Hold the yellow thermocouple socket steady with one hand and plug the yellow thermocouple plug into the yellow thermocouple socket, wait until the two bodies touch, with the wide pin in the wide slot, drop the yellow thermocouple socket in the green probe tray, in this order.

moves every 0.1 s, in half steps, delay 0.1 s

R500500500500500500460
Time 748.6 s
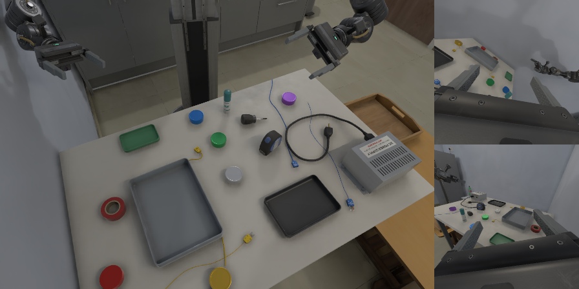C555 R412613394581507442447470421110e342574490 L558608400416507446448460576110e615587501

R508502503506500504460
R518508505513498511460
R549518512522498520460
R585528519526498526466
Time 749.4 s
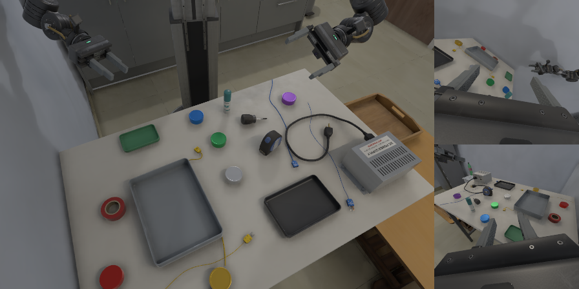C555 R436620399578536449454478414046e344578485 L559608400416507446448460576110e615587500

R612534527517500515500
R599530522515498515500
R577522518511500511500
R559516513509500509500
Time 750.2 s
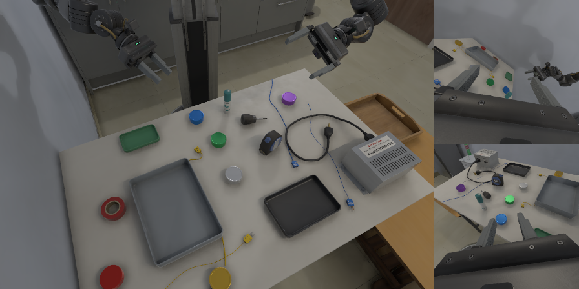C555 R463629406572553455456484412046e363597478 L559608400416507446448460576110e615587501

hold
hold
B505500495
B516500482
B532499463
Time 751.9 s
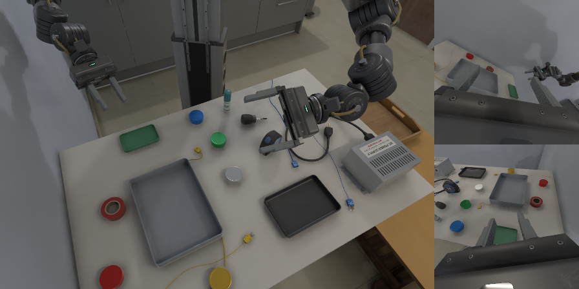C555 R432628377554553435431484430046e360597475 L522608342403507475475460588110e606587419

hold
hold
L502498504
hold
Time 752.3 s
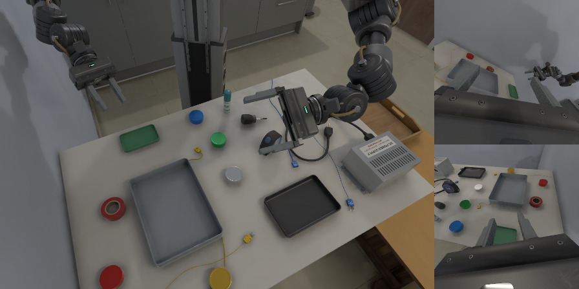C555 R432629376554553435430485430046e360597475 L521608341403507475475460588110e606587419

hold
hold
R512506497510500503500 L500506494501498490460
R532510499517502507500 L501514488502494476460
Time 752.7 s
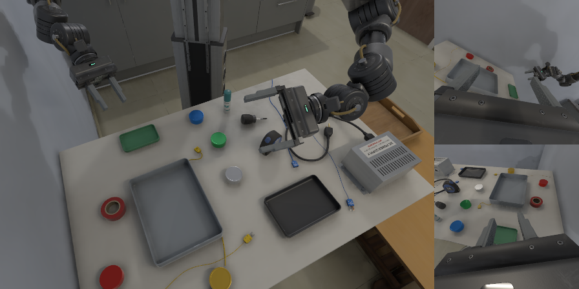C555 R432629376554553435431484430046e360597475 L521608341403507475475460588110e606587419

R565518495523502512500 L503532466505490460460
R589526491523502512500 L505554442506488450460
R603532486523502512500 L509574418506488446460
R605536487521502510500 L510586406507488444472
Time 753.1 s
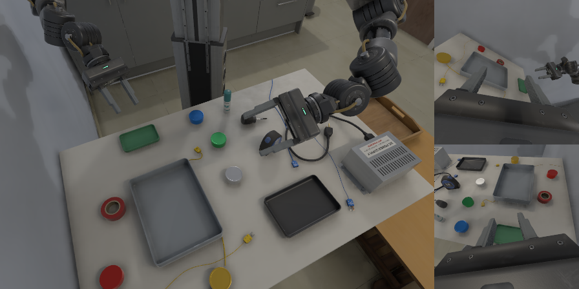C555 R443632376550564442431489429046e367602465 L522614335409529471461465585074e607584414

R603538488519502510500 L510592402506488446500
R603542492519502510500 L510594406506490448500
R601546494519502512500e608526455 L511600413506490448500
R597552494519502512500 L511602419506490448500
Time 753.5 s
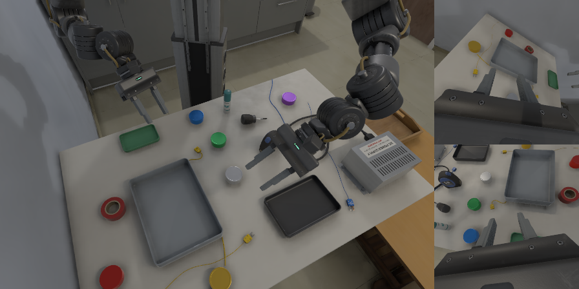C555 R463639373544574450430494429046e386610452 L524631317427560467445478581046e599583396

R581556495519502510500e569506445 L511596435508490450500
R559556495519502510500e547498444 L510582455508492456500
R532550497515502509500e535498461 L508560477505494464500
R518540501511502507500 L505542490504494474500
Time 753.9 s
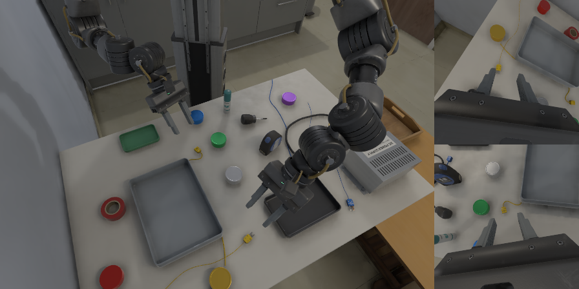C555 R479650372538583460429498429046e401612442 L526650304451581467436493577046e586583382

R508524505 L502522498501496484500
hold
R500500500502500500500
R498500500 L500500500
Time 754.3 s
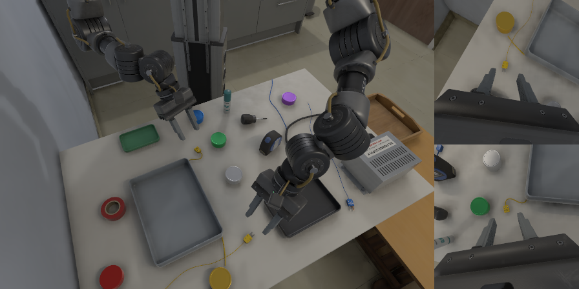C555 R482655372535586464429500430046e404612440 L527655302463587467434500575046e582583379

hold
hold
hold
R509508491498500500479 L491508491500500502478
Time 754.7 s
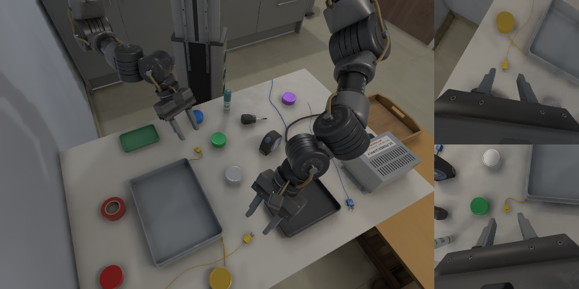C555 R482655372535587465429500430046e405612440 L527656302463587467434500575046e582583379

R518518481 L483518483
R526530472 L474530476
R527536470 L474538474
R522538476 L478538478
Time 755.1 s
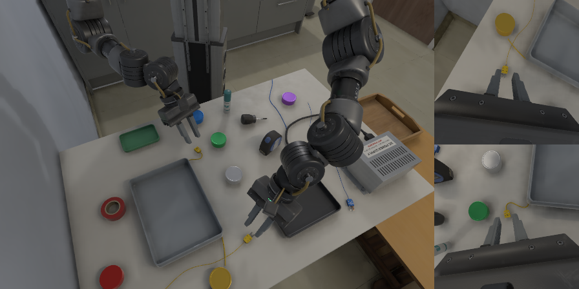C555 R485660368535587464429500430025e405611436 L523660299462586467434500575024e578584376

R515532485e501490466 L487534485
R509526493500498500500e496490472 L493526493
R504520496 L496518496500498500500
R502512500
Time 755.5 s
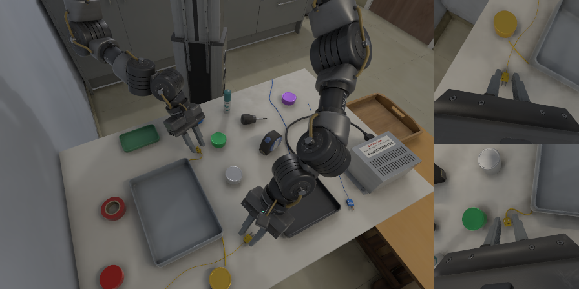C555 R488666365535587464429500430025e407610429 L521666296462586467434500575024e570584373

L500504500
hold
hold
R498502500 L500502500
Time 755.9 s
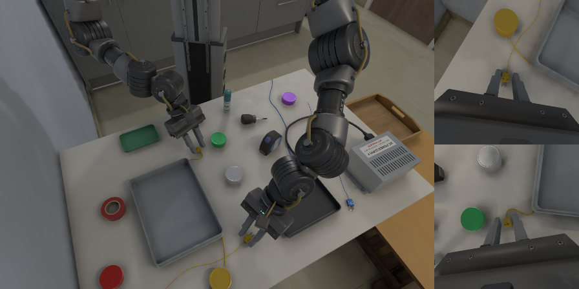C555 R488667365535587464429500429025e407609429 L521667296462586467433500575024e569584373

R498506502 L500506500
R498510502 L500508500500500498500
R500510502 L500510500
R500510500 L500510500
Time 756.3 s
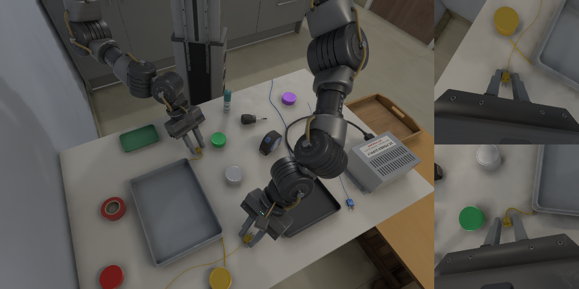C555 R488668365535587465429500429025e407609429 L521668296463587467433500575024e568584373

R500510500 L500510500
R500500500 L500500500
hold
hold
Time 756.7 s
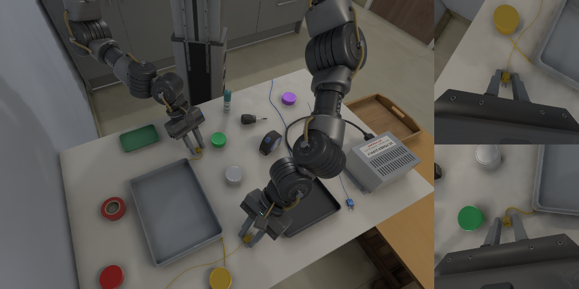C555 R488669366535587464429500429025e406609428 L521669296463587467433500575024e567584372

hold
hold
hold
R502500500500500500475
L500504500
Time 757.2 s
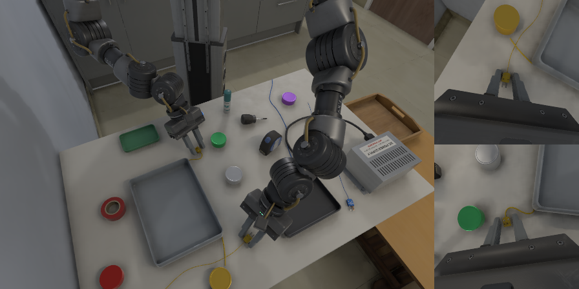C555 R488669365535587465429500429025e406609429 L521669296463587467433500575024e568584372

L500506500
L500500500
hold
hold
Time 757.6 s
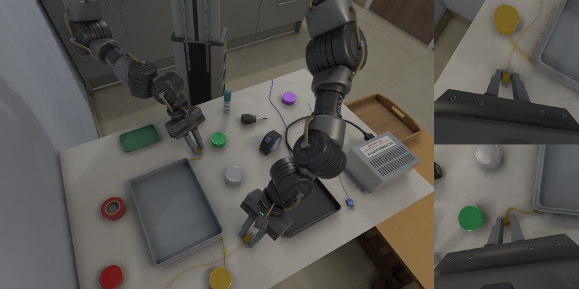C555 R488669366535587464429500429015e407609429 L521669296463587467433500575024e568584372

R498500500
hold
hold
L500500500500500500476
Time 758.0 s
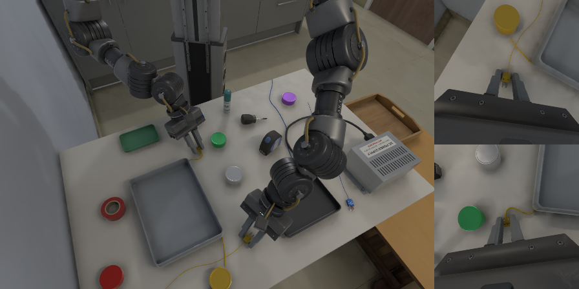C555 R488669366535587465429500429015e406609429 L521669296463587467433500575024e568584372

hold
hold
hold
hold
hold
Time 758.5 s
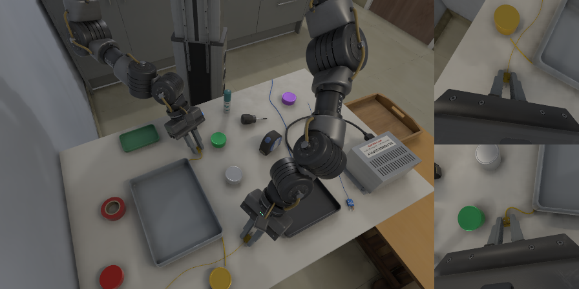C555 R488669366535587465429500429015e406609429 L521669296463587467433500575014e568584372

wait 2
R500498500 L500496500
R500492500 L500478500
R500484500 L500462500502498504500
R500474500 L498458502509488515500
R500466500498500496500 L494464505520478526500
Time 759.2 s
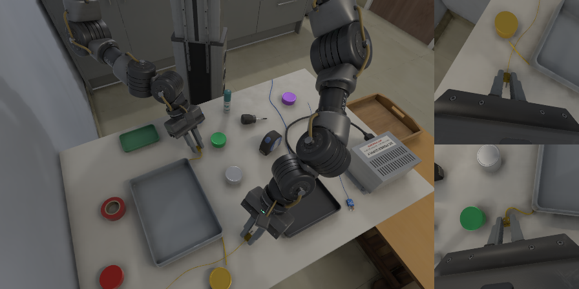C555 R488667365535587465429500429015e406609429 L521664296462586467433498574014e570584373

R502458496497500490500 L491468509527470532500
R503456492495500484500 L489468513533468537500
R505454488496500480500e489504515 L488468519535468537500
R507452487496500478500e491504513 L486464521539468537500
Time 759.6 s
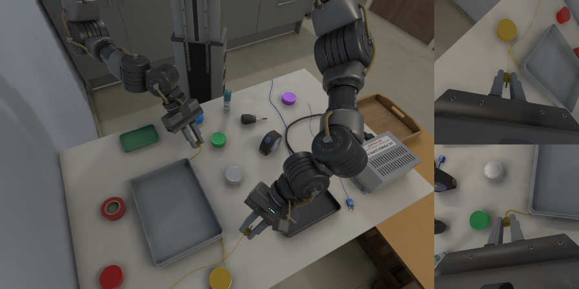C555 R488659364541583463429503429015e405610430 L519658298449582474423470556014e571583372

R507452485496500480500e491502507 L486464525539470533500
R506452480494500479500e492498501 L484464527542472532500
R504454476494500479500e492498497 L483468531544474530500
R504454476496500482500e495498494 L479466532546474532500
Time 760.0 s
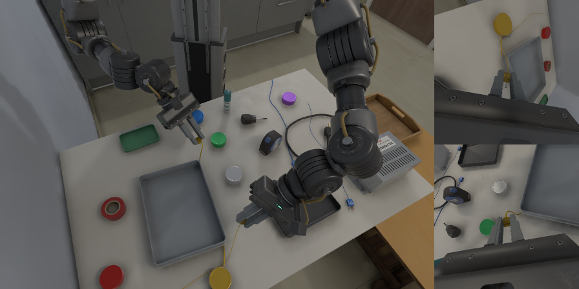C555 R490649361552575460430511429015e403610431 L517651303436575483424441528014e571582372

R506454474496500482500e497496490 L479466536548474530500
R506454474496498482500e497494488 L479466536548476528500
R506454474496498482500 L481466539550476526500e504494496
R506456474495498484500 L479466538550478524500e510494497
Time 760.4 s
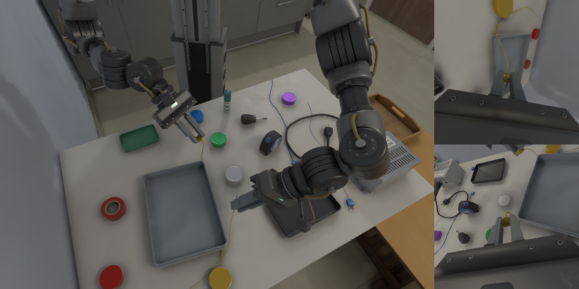C555 R491641356561567458432518428015e402609430 L513644309424564493436424493014e570582371

R506456472495500484500 L479468540552480522500e512492497
R506458472497500484500 L478468542554484523500e506490497
R504458470497500482500 L481468541554484521500e506492495
R504458470496498482500 L481468541554486521500e506494497
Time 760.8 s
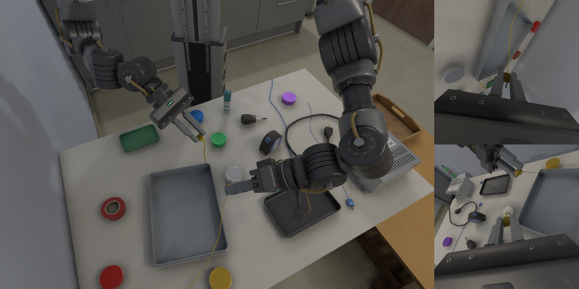C555 R492632351568559457435523428015e402608427 L508638317415553504451424458014e572581371

R506458470496498482500 L479470540557488519500e502494496
R506458470495498484500 L479470540559490517500e499492494
R507458468497500482500 L479470540559492515500e499492492
R507458468497500482500 L481470537557492513500e501492492
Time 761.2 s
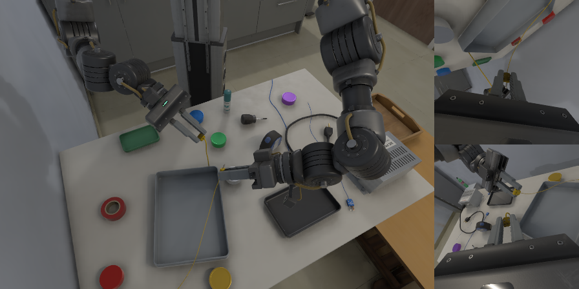C555 R493624345575550457439529426015e402607423 L504632325409539514464441427014e573580370

R509458469496498480500 L481472537559494513500e495488488
R509458469496498480500 L481472535561496511500e491486483
R509462469496498478500 L483474533559500511500e484482477
R508464471496498478500 L484472529559502509500e476480472
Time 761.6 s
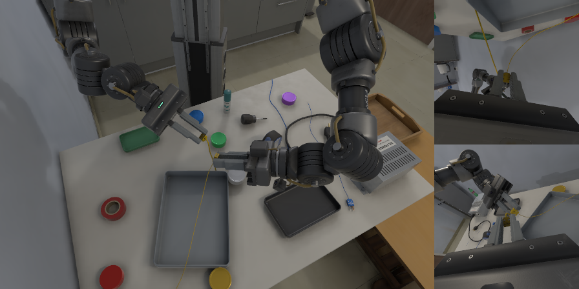C555 R495617339582538457444535425015e403605419 L501627332405524523471472408014e572578368

R510468473496498478500 L484474527560504507500e469474467
R510472475496496478500 L482474523560506507500e467472467
R512476479496496478500 L484474519560508505500e468472469
R509480483496498478500 L489476515558510505500e476478476
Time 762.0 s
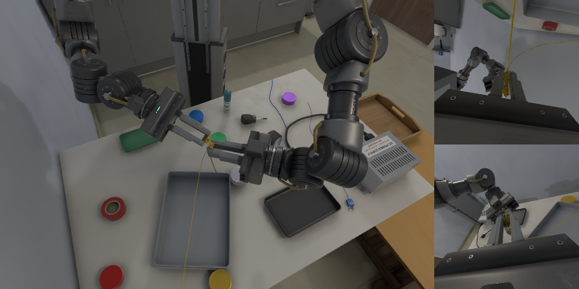C555 R497611333587525458451541423015e405604416 L498622336405508531469509405014e567573363

R511486487498498480500 L491480511552510502500e485484485
R511490493497498484500 L493484511544510504500e483492489
R508494495497498488500 L495488508534510501500e481494490
R506498499499498490500 L496492504526508500500
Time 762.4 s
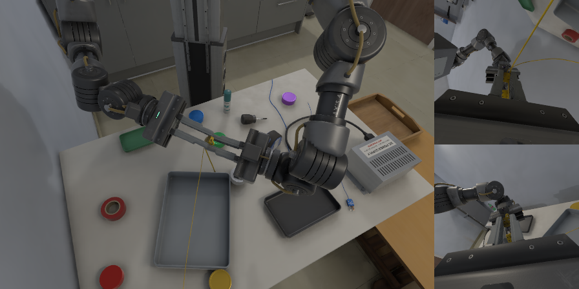C555 R499608331590513459458546422015e408603415 L496618338408494538463538416014e563570359

L496494500516504501500
L496498502508502501500
hold
hold
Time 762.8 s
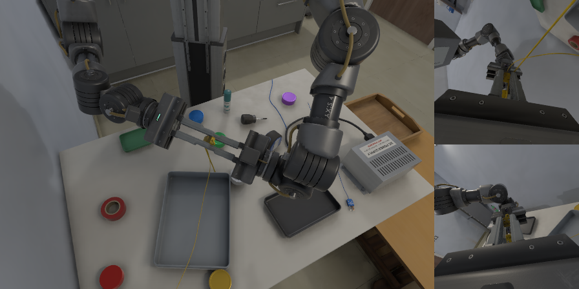C555 R499608331591510460460547421015e408603414 L496617338409490540460547421014e561569358

hold
hold
hold
hold
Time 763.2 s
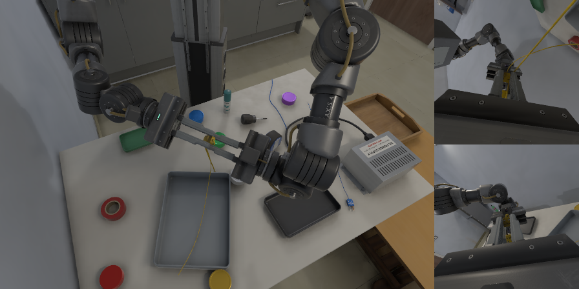C555 R499608331591510460460547421015e408603414 L496617338409490540460547421014e561569358

hold
hold
R500500500504504494500 L500502506506504497500
R498502502511508491500 L501504514513508493500
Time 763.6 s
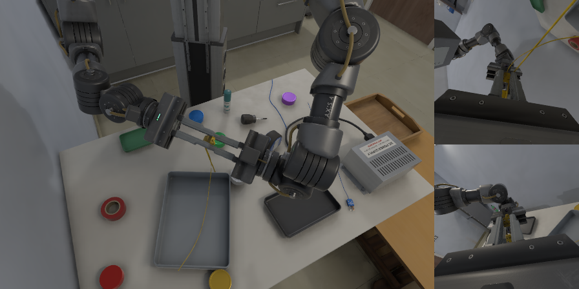C555 R499608331591510460460547421015e408603414 L496617338409490540460547421014e561569358

R494506505517512487500 L502508526519512488500
R489512513523516484500 L501512538523516484500
R482520523530518480500 L496518550530518480500
R477528532534520477500 L493520558534520479500
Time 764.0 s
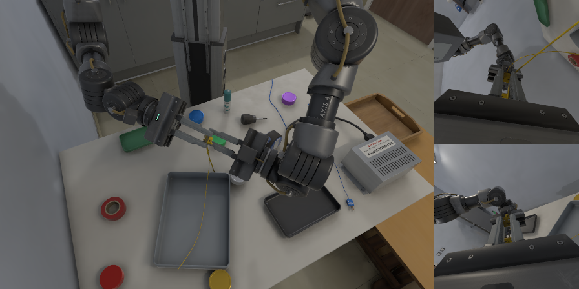C555 R498610333588508453459561432015e410606420 L496619343412492546459560432014e560569357

R473534538536518477500 L487520559536520477500
R470538542536518475500 L483518555538520477500
R469536538536516477500 L478516542538518477500e476510502
R473534536536514477500 L479514532536516477500e472508502
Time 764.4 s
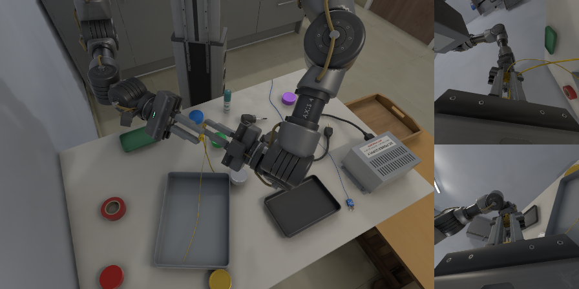C555 R492617340583507444463581454015e412611435 L494623354417492555462581455014e556570358

R480526528534512479500 L480508520532512479500e466506499
R486520521530510482500 L483506509528508482500e464504499
R493514511523508486500 L488502501523506488500e474502498
R496506506517504491500 L492500497517506491500e486500499
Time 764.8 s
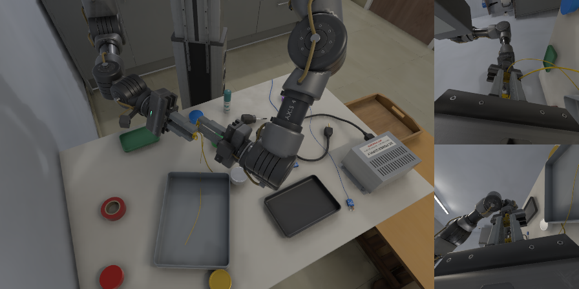C555 R488621345579509440472593476015e414614446 L490625358420491560471593476014e550572358

R498504502510502495500 L496500498511504493500e496500500
R500500500506502497500 L498500498
L500500500502500498500
L500500500
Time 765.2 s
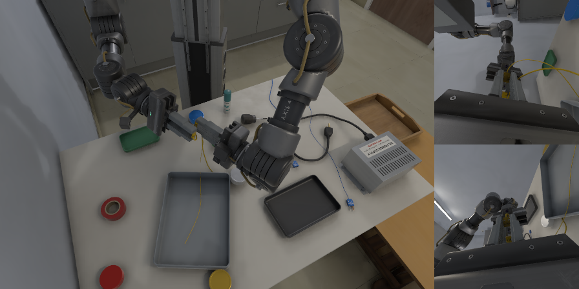C555 R488622345579510439475595483015e416614447 L489625357421490561474595483014e548572357

hold
hold
L500500496
L503498492
L501498490
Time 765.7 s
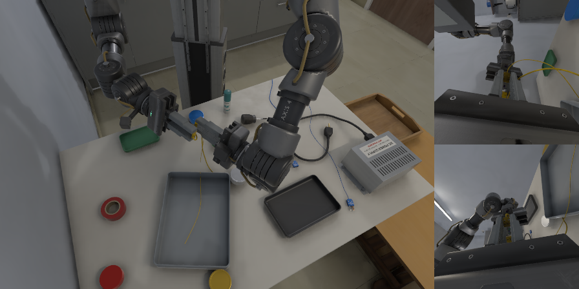C555 R488622345578510439475595483015e416614448 L489625357421490561474595483014e548572357

L501498492
L499500494
L499498494e508500501
Le512500501
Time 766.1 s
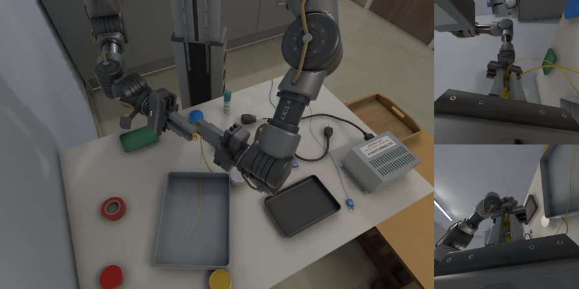C555 R488622345578510439475595483015e416614448 L490624355421490561474595483014e547571357

L500498496
hold
hold
hold
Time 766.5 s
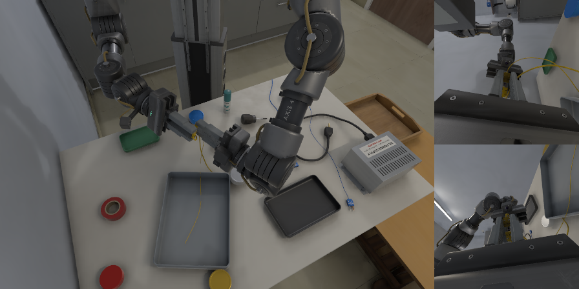C555 R488622345578509439475595483015e416614447 L489624355422490561474595483014e549571357

L498498496
L499498492
L499498490
R500502502 L499498490
L499498490e504500500
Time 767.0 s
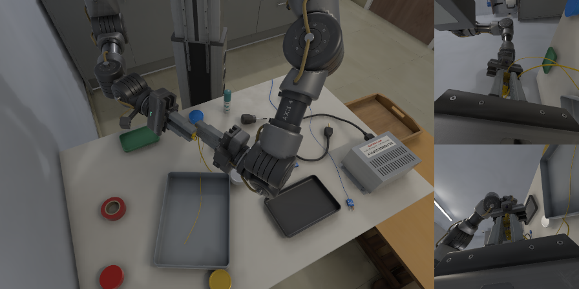C555 R488622345578510438475595483015e416614447 L489624354422490561474595483014e548571357

L499496490e508500501
L501496488e508500501
L501496488e504500500
L499496486
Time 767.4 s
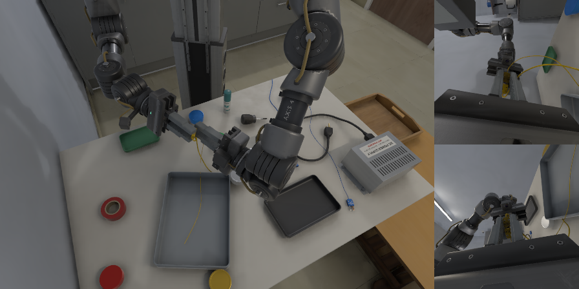C555 R488622344578509438475595483015e416614447 L489624352422490562474595483014e548571357

L499496486
hold
hold
hold
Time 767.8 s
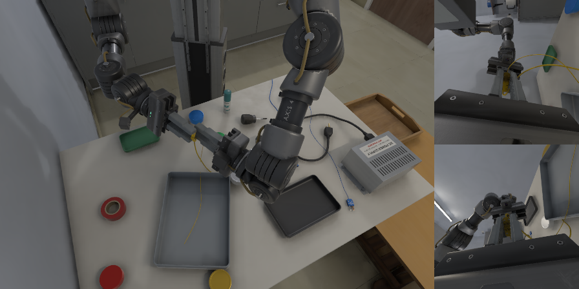C555 R488622344578509438475595483015e416614447 L489624351422490562474595483014e548571357

L502498498
L502500504500496500525
L502500504
hold
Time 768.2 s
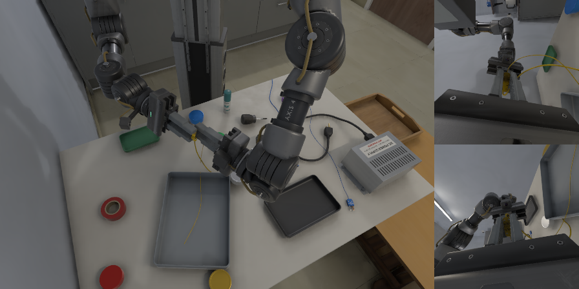C555 R488622345578510439475595483015e416614448 L489624352421490561475595483027e549571357

hold
hold
L508502495494498500500
L519506486488496497500
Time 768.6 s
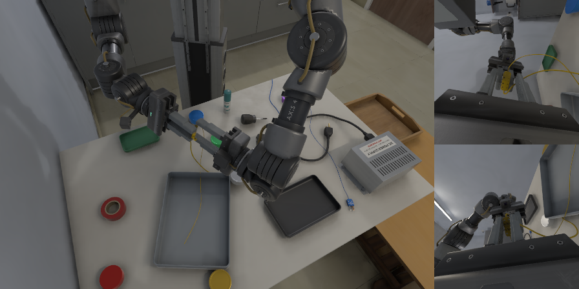C555 R488622345578510439475595483015e416614448 L489624352421491560475595482039e550571357

L535512471477494492500
R500500500500500502500 L545518462469492489500
R500500500498498506500 L556524450457490486500
R498502502495496514500 L563532447451490484500
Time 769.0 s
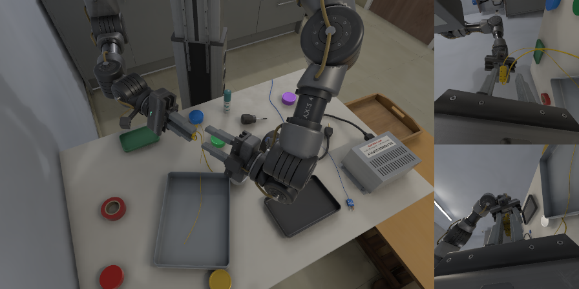C555 R488622345578510439474595483015e416614448 L496626346418504557481592466039e554568356

R494504505492494523500e486498495 L563536443447490484500
R487506511489492533500 L561540447447492482500
R474508518485486541500 L554540450448496480500
R462512525482482549500 L550540452446498477500
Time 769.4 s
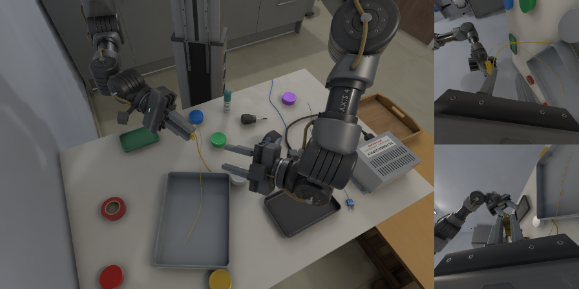C555 R486624347579522442457586474015e411614446 L510635334418535545495573432039e568561355

R447516532482478551500 L544540455446500477500
R439520537484476551500 L541540459448502476500
R430524544484474549500e416486491 L537536465450504474500
R426528548484472549500 L533534467450506472500
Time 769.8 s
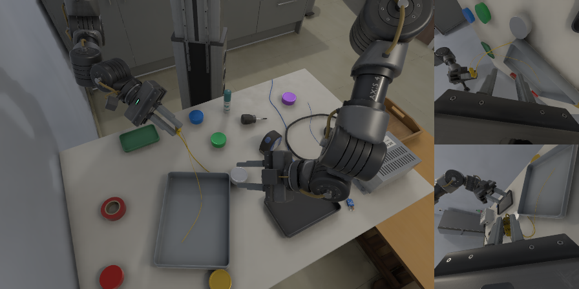C555 R476627353576540449438567459015e399612444 L517642327424558531502549413039e576559357

R422534550484470547500 L528530472450506472500
R419540552486468547500 L524524476452508470500
R418546549486466543500 L518518481458508472500
R422550550488462543500 L511512485464508475500
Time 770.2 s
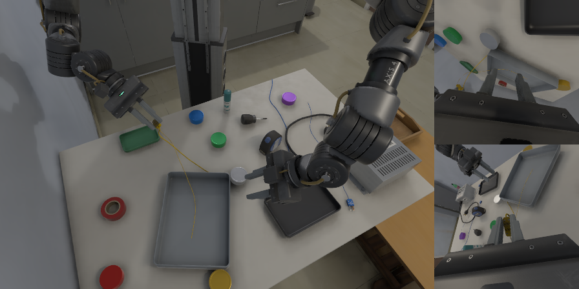C555 R459635364569560460431536437015e378607443 L522647321440580510504515401039e587555361

R424558548489460541500 L509508493474506480500
R432564545491458541500e454476492 L504504496481506486500
R438574541491458539500 L504502498491504491500
R449576532493458538500
